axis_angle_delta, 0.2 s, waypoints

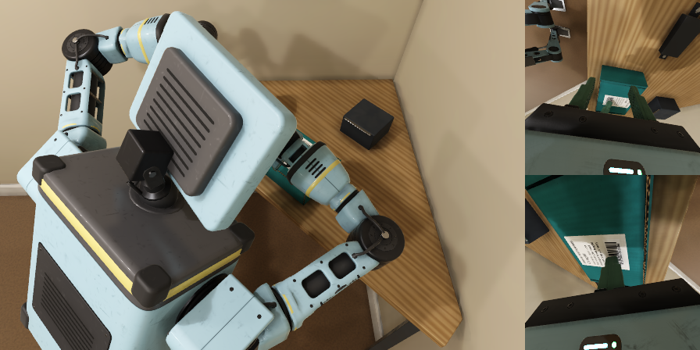R 528 18 92, 40 24 -88, -91 2 -41, 0. L 505 208 171, 6 -34 -94, 100 -2 7, 60. Base. Camera 26 -382 945, 40 39 -83, 69 -73 -1

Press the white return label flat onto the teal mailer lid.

right position: 2.0 -0.1 0.8; rotation: 0.29 -0.91 -0.28 0.1
left position: 0.0 0.0 0.0
base: 0.0 0.0 0.0
